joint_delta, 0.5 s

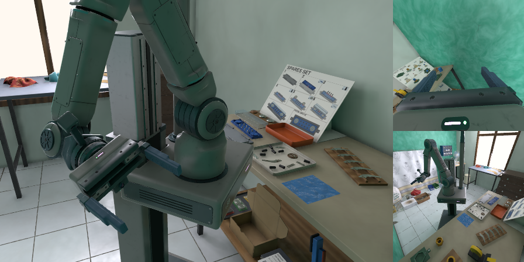R joints 117 22 1 137 75 89 39, 125 -353 274, 97 -22 -11, -24 -91 -33, 110. Torso joints 504. Base. Camera 329 -644 533, -37 84 -40, 91 41 2

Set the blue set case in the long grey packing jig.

B500500651
